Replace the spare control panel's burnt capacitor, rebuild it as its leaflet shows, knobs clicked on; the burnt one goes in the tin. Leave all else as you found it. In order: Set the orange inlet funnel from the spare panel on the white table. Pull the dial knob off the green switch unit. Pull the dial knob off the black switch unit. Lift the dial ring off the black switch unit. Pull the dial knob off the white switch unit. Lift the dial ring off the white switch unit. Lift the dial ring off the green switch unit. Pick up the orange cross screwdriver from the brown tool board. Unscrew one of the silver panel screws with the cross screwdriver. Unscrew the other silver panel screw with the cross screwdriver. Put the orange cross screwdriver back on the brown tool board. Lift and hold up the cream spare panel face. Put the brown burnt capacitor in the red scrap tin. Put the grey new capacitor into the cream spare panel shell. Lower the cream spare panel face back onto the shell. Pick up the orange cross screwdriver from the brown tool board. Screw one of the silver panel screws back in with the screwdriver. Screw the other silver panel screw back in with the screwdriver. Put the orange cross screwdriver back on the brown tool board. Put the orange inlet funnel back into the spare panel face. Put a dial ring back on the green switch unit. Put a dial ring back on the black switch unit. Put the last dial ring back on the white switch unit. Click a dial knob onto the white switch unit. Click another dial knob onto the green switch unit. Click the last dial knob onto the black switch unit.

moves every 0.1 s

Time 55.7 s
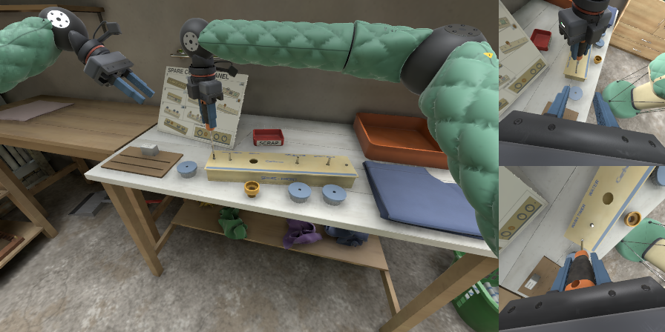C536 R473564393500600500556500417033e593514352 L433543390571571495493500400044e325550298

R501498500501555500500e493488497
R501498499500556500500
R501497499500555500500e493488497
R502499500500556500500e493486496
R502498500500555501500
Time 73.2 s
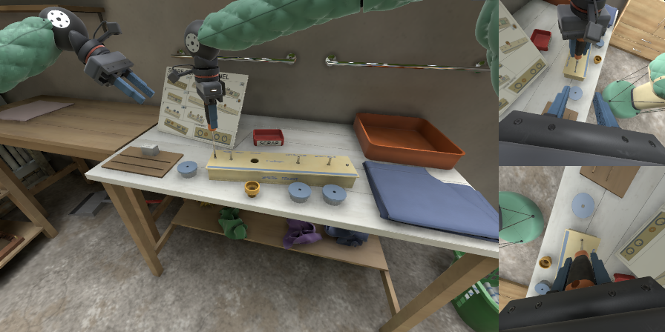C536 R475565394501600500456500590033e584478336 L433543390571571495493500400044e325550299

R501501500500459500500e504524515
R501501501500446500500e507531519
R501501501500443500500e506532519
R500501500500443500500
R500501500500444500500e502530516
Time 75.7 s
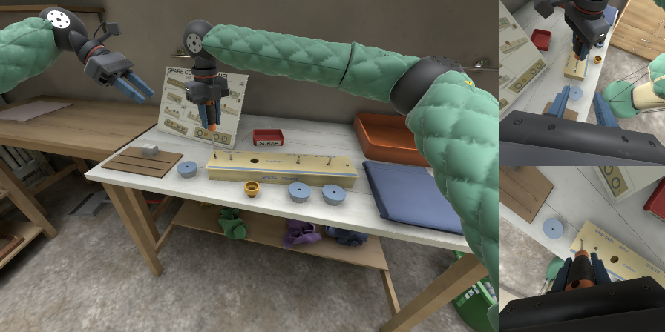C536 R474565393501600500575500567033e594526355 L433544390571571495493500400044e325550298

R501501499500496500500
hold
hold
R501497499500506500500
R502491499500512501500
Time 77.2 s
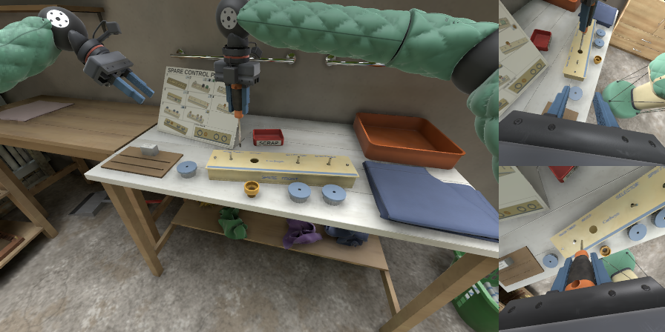C536 R497554392500600500587500450033e612513346 L433543390571571495493500400044e325550298

R537498496500553500500e526492486
R537498496500552500500e525492485
R537498496500552500500e524491484
R537498496500553500500e524491483
R537498496500553500500e523491483
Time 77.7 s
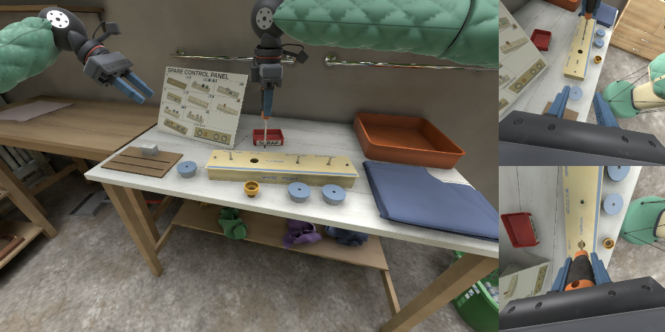C536 R517554390500600500506500400033e629506335 L433543390571571495493500400044e325550298

R537499496500551500500e521492483
R536498496500551500500e521492482
R537498496500552500500e521493481
R537497496500553500500e520493481
R536498496500551500500e518493481
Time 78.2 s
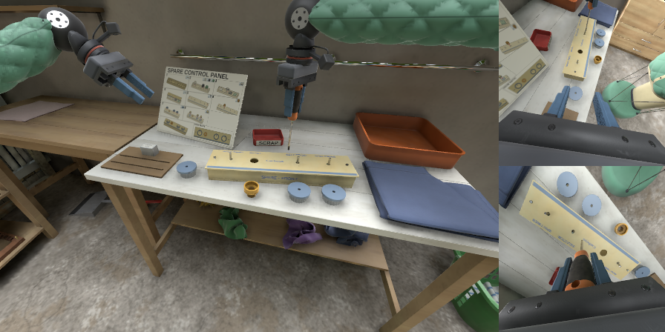C536 R536554389500600500421500438033e642500323 L433543390571571495493500400044e324550298

R537499496500552500500e518492480
R537498496500552500500e517493481
R537498496500553500500e517494480
R537499496500553500500e516495480
R537498496500552500500e515495480
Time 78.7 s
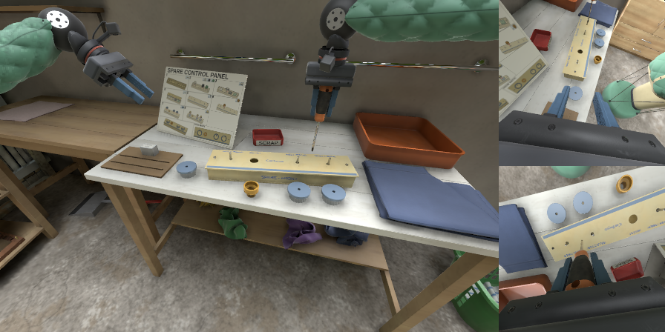C536 R555554387500600500405500530033e653496309 L433543391571571495493500400044e324550298

R537497496500552500500e514494480
R537498496500552500500e513495481
R537499496500552500500e512496481
R535499496500550500500e510496483
R532499496500547499500e509497485
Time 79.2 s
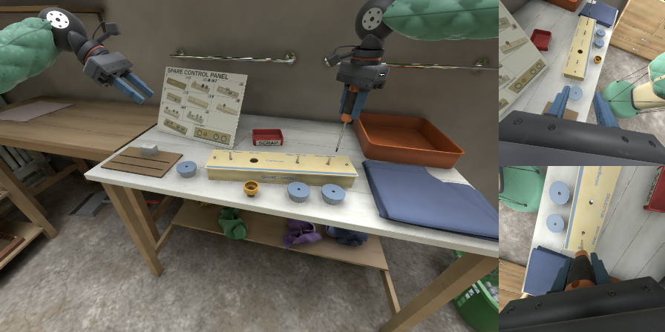C536 R574554386500600500470500596033e662492296 L432543391571571495493500400044e324551298

R525498497501541499500e505496490
R517500498501533500500e502496494
R515504498500524500500
R514510497500514500500
R510519498500506500500
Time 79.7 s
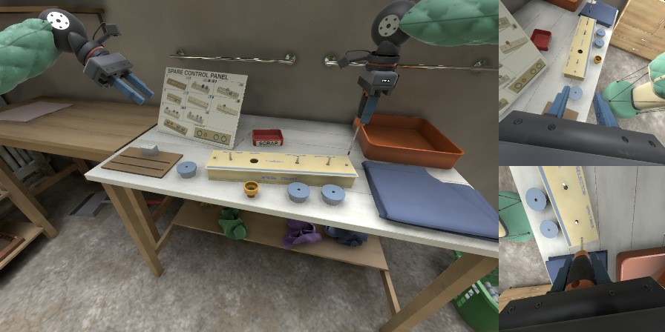C536 R583557385500600500516500599033e666492290 L432544391571571495493500400044e324551298

R506523499
R503515499
R501504499
hold
hold
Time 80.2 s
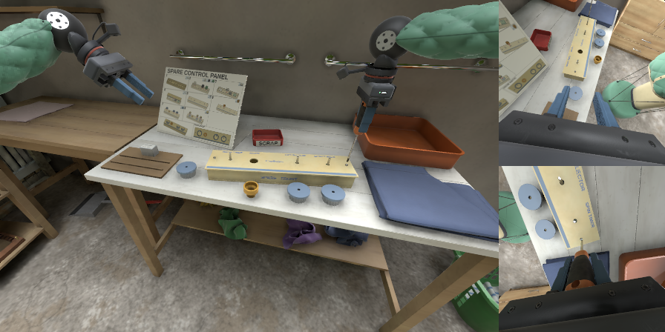C536 R584563385500600500517500599033e667495290 L432544391571571495493500400044e324551298

R501502497
R501506497
R501507498
R501505499500496500500
R501503499500477500500e498506507
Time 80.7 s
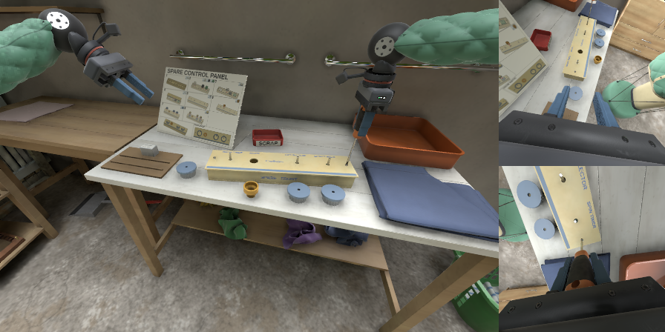C536 R584566385500600500511500599033e668496291 L432544391571571495493500400044e324551298

R501501500500457500500
R501501500500447500500e502515510
R501500501500445500500
R500501500500445500500e501514510
R500501500500444500500
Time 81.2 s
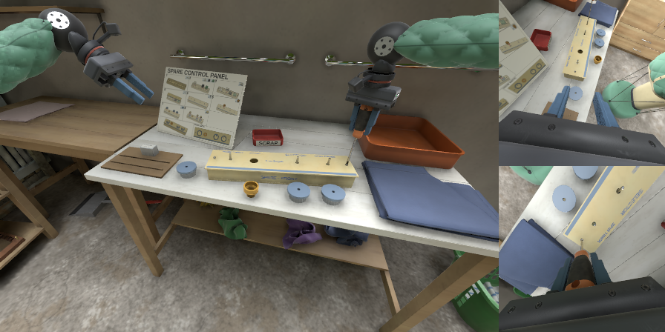C536 R584566385501600501423500564033e670502293 L432543391571571495493500400044e324550299

R500501500500444500500e500513510
R500501500499445500500
R499501500499445500500e499512510
R499501499500444500500
R499501499500443500500e499511509
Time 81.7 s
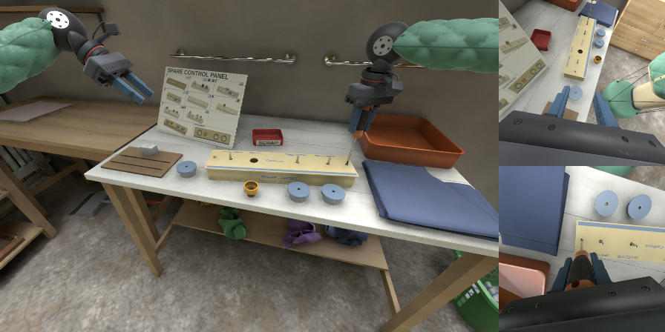C536 R583565386500600501405501467033e672508295 L432543391571571495493500400044e324550299

R499500499500443500500
R499501498500444500500e499511509
R499501498500444500500
R500501498500445500500e500511507
R500501498500445500500
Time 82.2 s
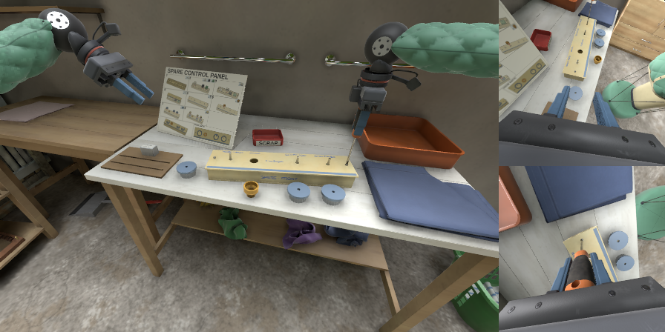C536 R582566386500600500480500402033e673514297 L432544391571571495493500400044e324551299

R500501497500445500500e500511506
R501501497500444500500
R501501497500443501500e500511506
R502501498500445501500
R501501498500445500500e500509505
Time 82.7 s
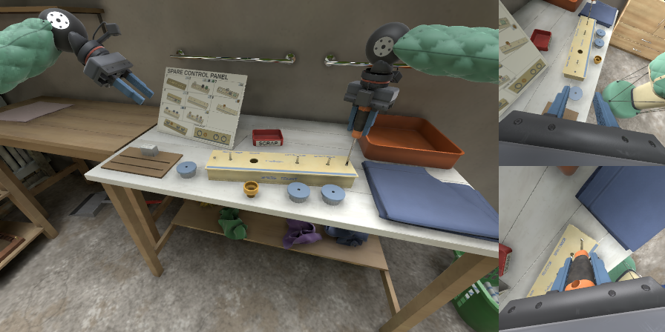C536 R582566385500600500574500433033e674519298 L432544391571571495493500400044e324550299

R502501498500445500500
R502501498500444500500e500510505
R502501498500448500500
R501501498500468500500
hold
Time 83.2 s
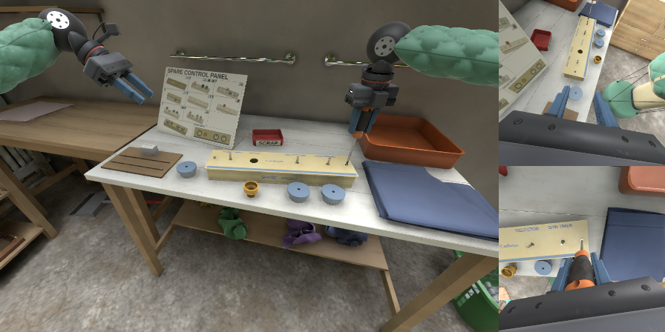C536 R583566384501600500600499506033e675523298 L432543391571571495493500400044e324550299

R501501499500498501500
hold
hold
R500497499500507500500
R500493499500516500500e496493503
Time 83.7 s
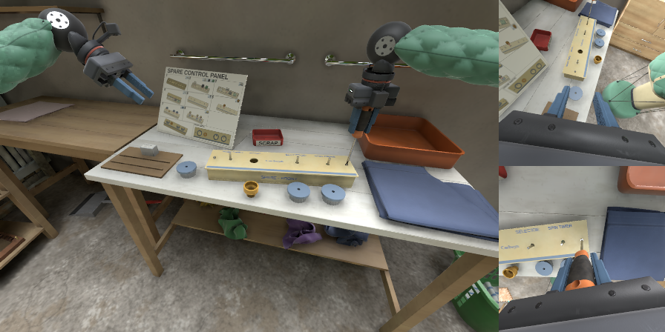C536 R583565384500600500600500500033e675523298 L432543391571571495493500400044e324550298

R500493499500532500500e496491502
R500496499500547500500e496493503
R500498500500554500500e496495504
R500499501501557500500e495492504
R500499501501555500500
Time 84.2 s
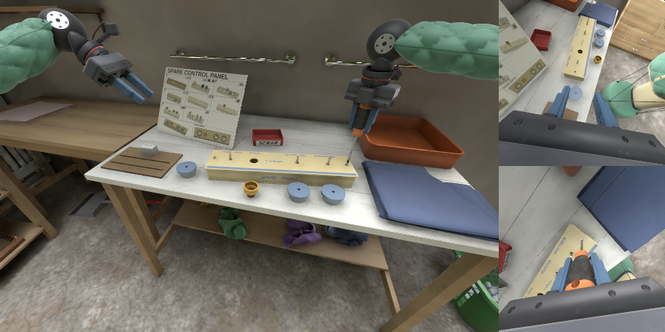C536 R582564385500600500561500421033e674518297 L432544391571571495493500400044e324551298

R500498501500555500500e495491503
R501499500500555500500
R501498500500556500500e495492503
R501499500500557501500e495491502
R502498501500556501500
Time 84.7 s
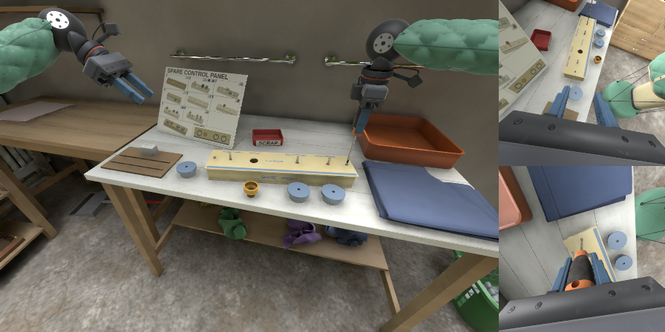C536 R582564386500600500463500407033e672513296 L432543391571571495493500400044e324550298

R503498500500555500500e495491502
R503499500500556500500
R502498499500555500500e495491502
R502499499500555500500
R502498499501555500500e494489501
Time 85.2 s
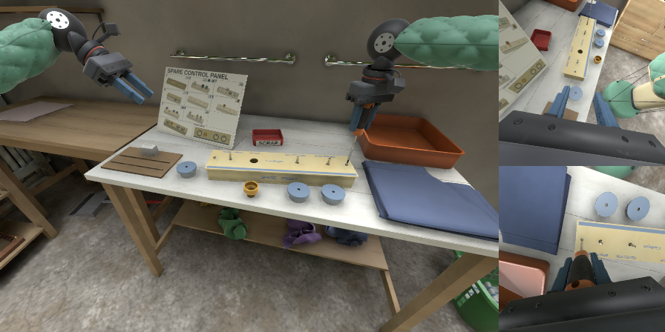C536 R583564386500600500401500486033e671508295 L432543391571571495493500400044e324550298

R503499498500555500500
R502498498500555500500e494489501
R502499498500556500500
R502499497500556500500e494487500
R502499497500556500500
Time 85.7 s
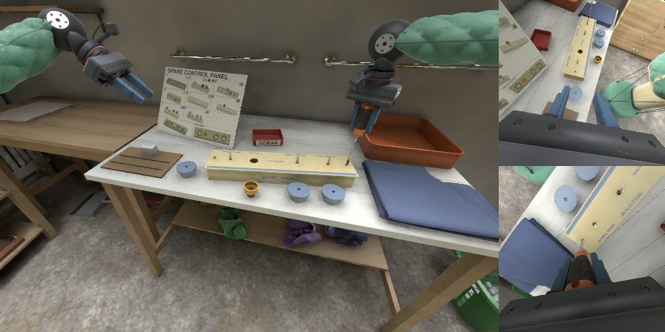C536 R584565385500600500437501578033e670501292 L432543391571571495493500400044e324551298

R501498497501557500500e493487500
R501500497501552500500
R501502498500533500500
R501504499500508500500e496499506
R501503500500479500500e499505507
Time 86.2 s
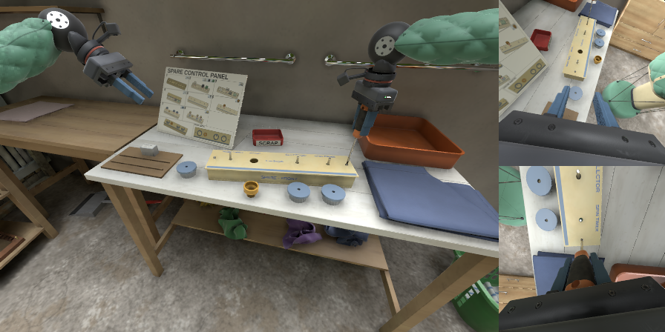C536 R584566385500600500486500599033e668497291 L432543391571571495493500400044e324551299

R501501500500455500500
R501501501500444500500e502516510
R501501501500443500500
R500501500500442500500e501514510
R500501500500442500500
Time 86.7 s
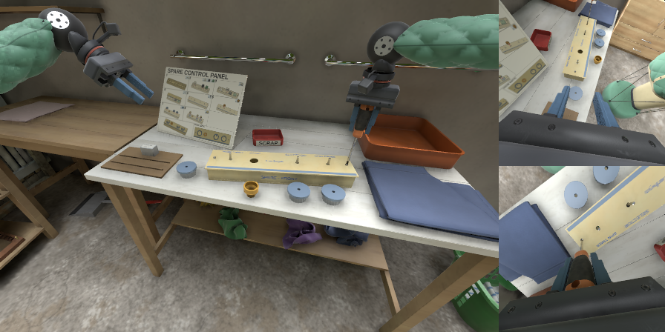C536 R584566386500600500408500540033e670504293 L432544391571571495493500400044e324551299

R500501500500442500500e500513510
R500501500500443500500
R499501499500443500500e499513510
R499501499500441500500
R499501498500441500500e500512508
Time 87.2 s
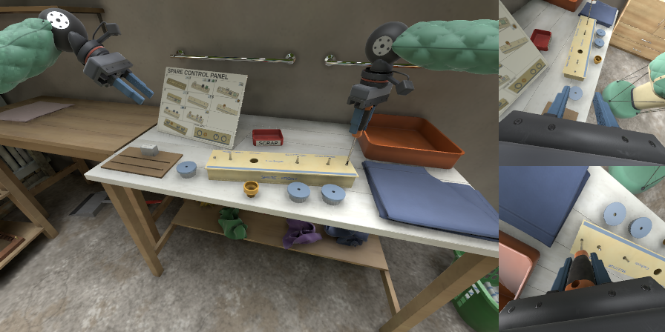C536 R583566386500600500421500438033e672510296 L432543391571571495493500400044e324551299

R500501498500443500500
R500501498500442500500e500511507
R500501498500442500500
R500501497500443500500e500512507
R501501497500443500500
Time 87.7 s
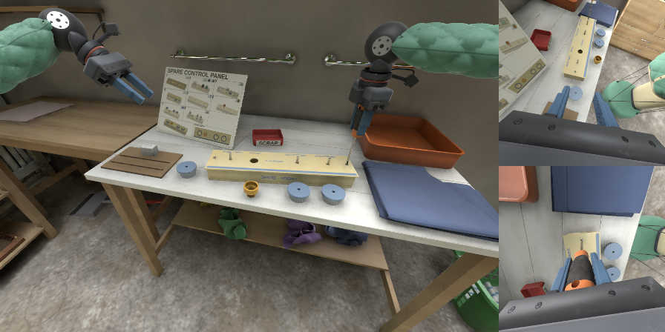C536 R582566385501600500515500401033e673515297 L432543391571571495493500400044e324551299

R501501497500444501500e501511505
R502501497500445501500
R502501497500445500500e500510505
R502501497500445500500
R502501498500445500500e500510505
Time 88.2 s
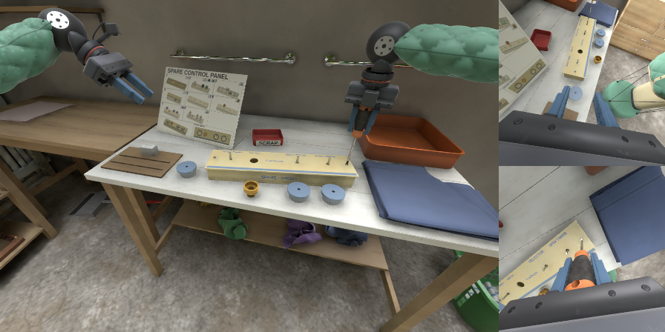C536 R582565384500600500592500461033e674520298 L432543391571571495493500400044e324550299

R502501498500445500500
R502501498500459500500
R502501499500481501500e499505504
R501501499500495501500
hold
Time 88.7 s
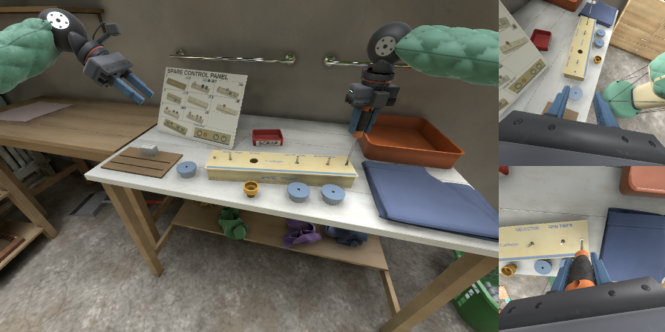C536 R583566384500600500600500507033e675522298 L432544391571571495493500400044e324551299

hold
R501498499500504500500
R501495499500510501500
R501493499500525501500e496495503
R500495499500542500500e496493503
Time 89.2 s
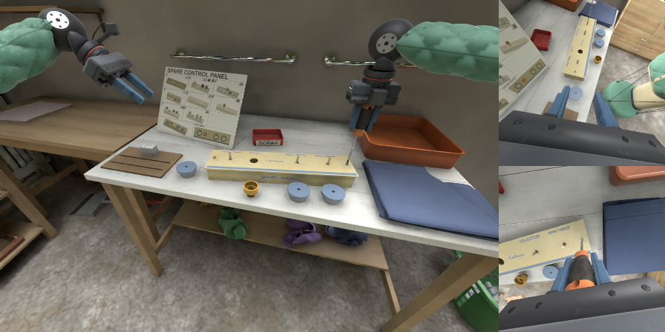C536 R583564384500600500598500479033e674521297 L432543391571571495493500400044e324550298

R499497500500552500500e495492504
R499498501500556500500
R500499501500556500500e495491503
R501499500500556500500
R501498500500556500500e495491503
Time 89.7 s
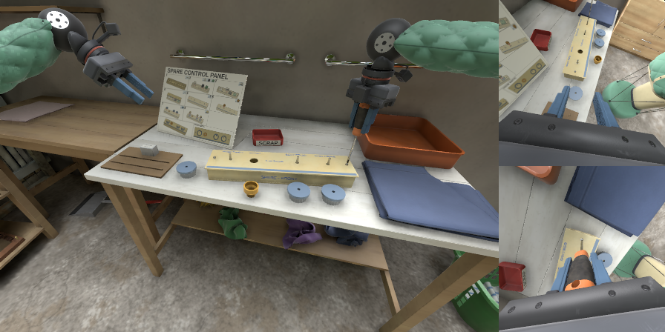C536 R582564385500600500533500406033e673516297 L432543391571571495493500400044e324550298

R501498500500556500500
R501499501500557500500e494490503
R502499501500557500500
R502498500500555500500e495491502
R502499500500556500500
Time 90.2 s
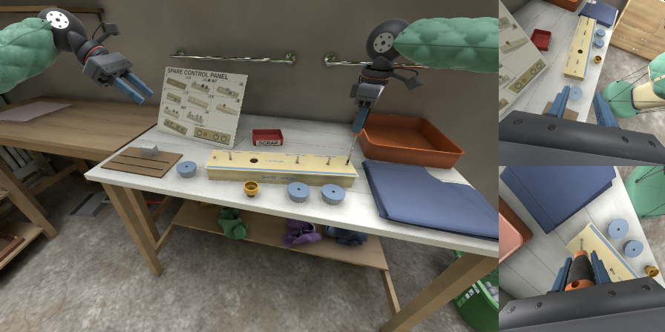C536 R583564386500600500434500425033e672511296 L432543391571571495493500400044e324551298

R502498499501555500500e495491502
R503499499500556500500
R503498499500556500500e495490501
R503500499500556500500e494488500
R502498498501556500500
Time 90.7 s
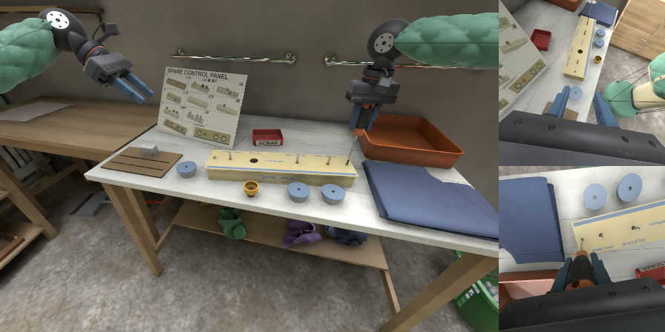C536 R583564386500600500402500518033e671505294 L432543391571571495493500400044e324550298

R502498497500555500500e495490500
R502498497500556501500
R502499498500555500500e494488501
R502499498500557500500
R501499497501555500500e492486500
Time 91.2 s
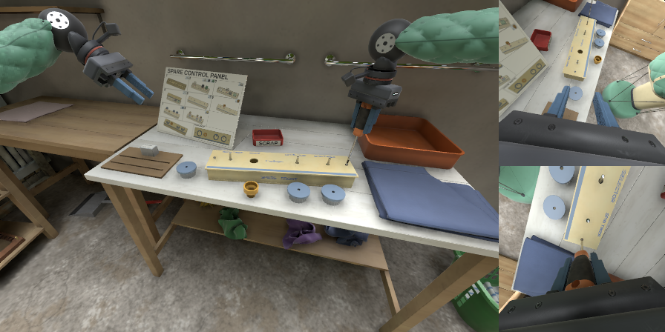C536 R584565385500600500466500594033e669499292 L432544391571571495493500400044e324550298

R501501497501541500500
R500503498500519500500
R501504499500490500500
R501502500500463500500e501511509
R501501501500447500500
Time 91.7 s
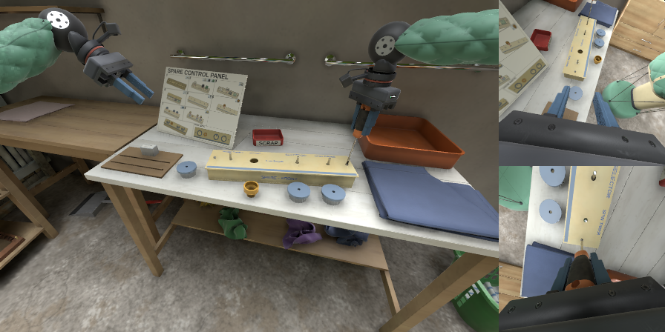C536 R584565385500600500458500591033e669498291 L432543391571571495493500400044e324551299

R501501501500442500500e501515511
R500501501500442500500
R500501500500441500500e501514510
R500501500500442500500
R500501500500441500500e501514509
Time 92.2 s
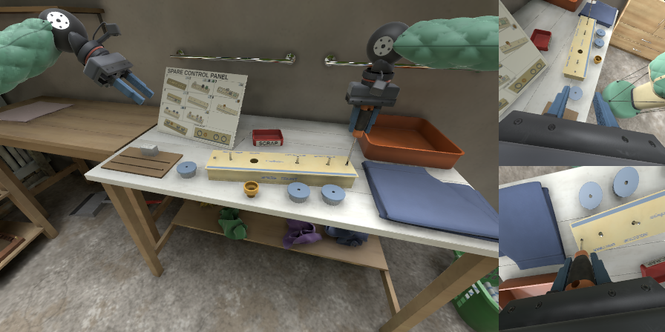C536 R583566386500600500400500507033e671505294 L432544391571571495493500400044e324551299

R500501499500441500500
R499501499500442500500e500513509
R499501499500442500500e499510508
R499501498500442500500
R500501498500443500500e500512508
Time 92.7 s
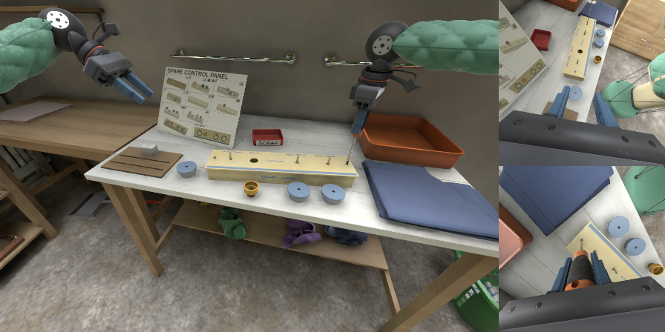C536 R582565386500600500446500416033e672511296 L432543391571571495493500400044e324550299

R500501498500443500500
R500501497500442500500e500512507
R501501497500444500500
R501501497500444500500e500511506
R502501497500444500500
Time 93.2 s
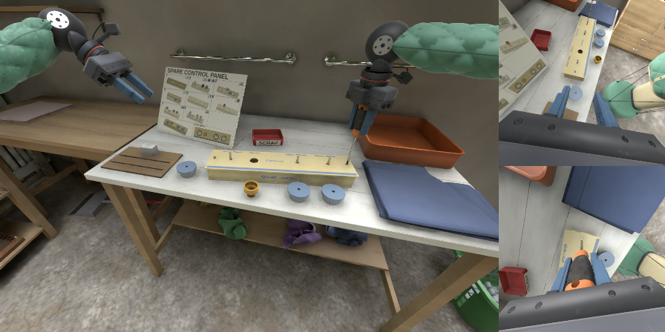C536 R582565385501600500545500411033e673516297 L432543391571571495493500400044e324551299

R502501497500445500500e501511505
R502501498500445500500e500509505
R502501498500444500500
R502501498500444500500e500510505
R503501498500452500500
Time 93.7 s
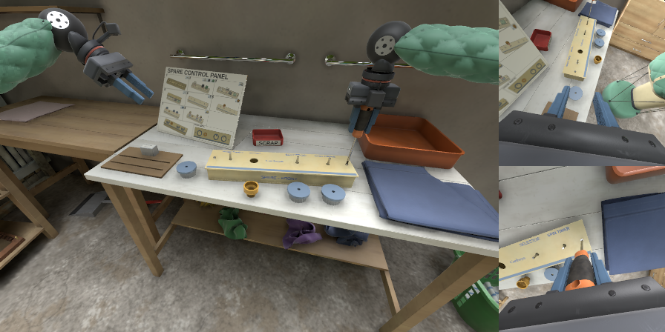C536 R583565384500600500600500491033e674521298 L432543391571571495493500400044e324550299

R502501499500472500500
R501501499500490500500
R501501499
hold
R501500499500502501500
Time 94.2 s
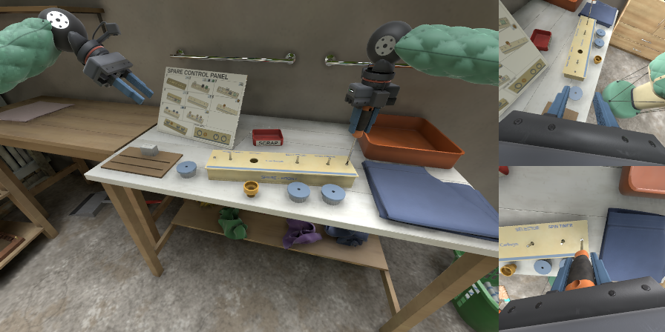C536 R583565384500600500600500506033e675522298 L432543391571571495493500400044e324550299

R501496499500508500500
R501493499500518500500e497496503
R500494499500535500500e496492503
R499496499500549500500e495490503
R499498500500555500500e496493503
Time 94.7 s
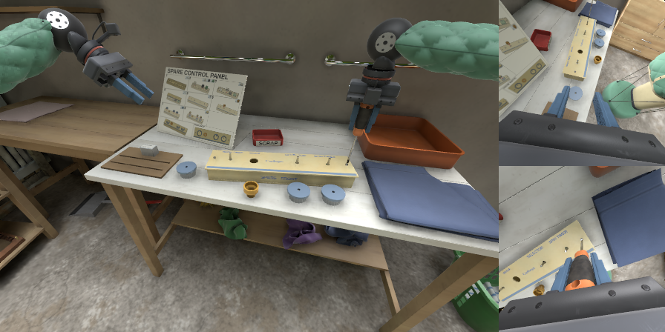C536 R582564384500600500586500449033e674519297 L432543391571571495493500400044e324550298

R500499501501556500500e495492503
R500499501501555500500
R501499500500555500500e495492503
R501498500500557501500
R501498500500555500500e495491503
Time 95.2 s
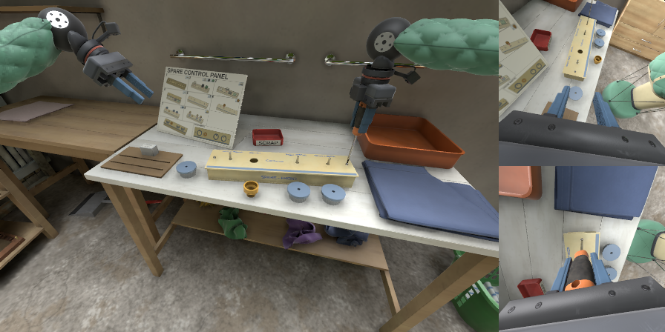C536 R582564385500600500500500400033e673514296 L432543391571571495493500400044e324550298

R502499501500556500500
R502499501500556500500e495490502
R502499500500557500500
R502498499500556500500e495490501
R503499499500556500500
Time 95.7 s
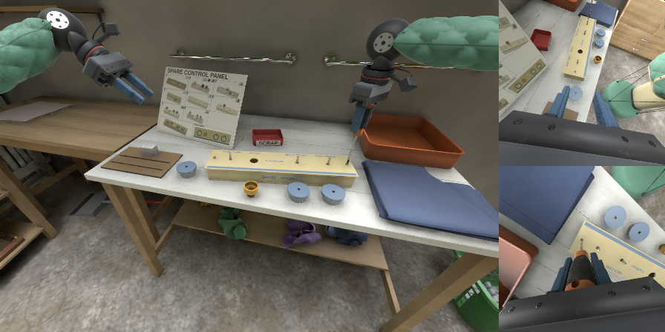C536 R583564386500600500413500450033e671509295 L432543391571571495493500400044e324550298

R503498499501556500500e495490501
R502499499501556500500
R502498498500556500500e494488500
R502499498500555501500
R502498498501555501500e494489500
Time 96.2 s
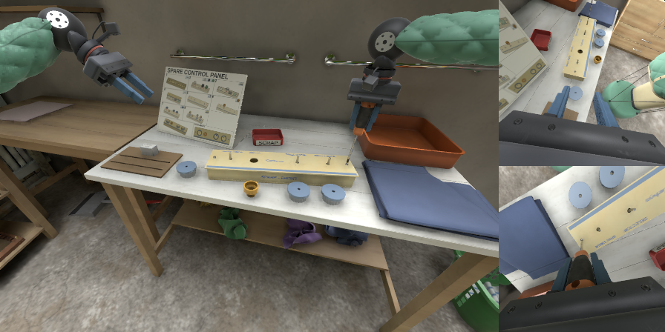C536 R584564386500600500413500549033e670503293 L432543391571571495493500400044e324550298

R503499497500555500500
R502498497500556500500e493487501
R501499497500556500500
R500499497500549500500e492487501
R500503498500529500500
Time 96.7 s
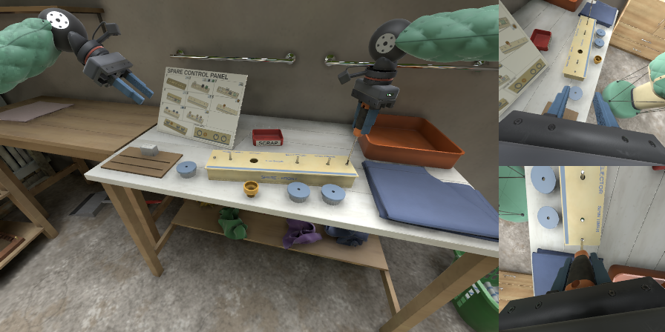C536 R584564385500600500490500600033e668496290 L432543391571571495493500400044e324550298

R501504499501502500500
R502503500500472500500
R502502500499452500500e502514510
R501501501500444500500
R500501500500442500500e501514511
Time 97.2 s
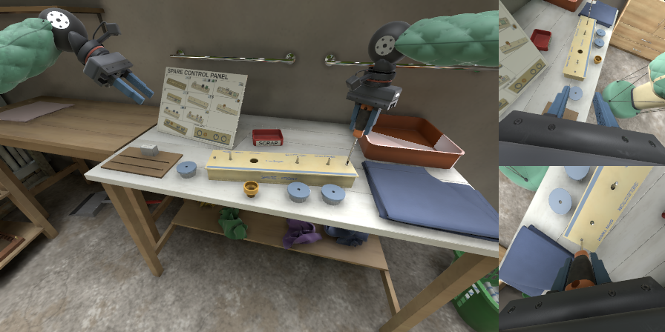C536 R584565385500600500430500572033e670500292 L432543391571571495493500400044e324550299

R500501500500442500500
R500501500500442500500e500514510
R500501500500442500500
R499501499500443500500e500513510
R499501499500442500500
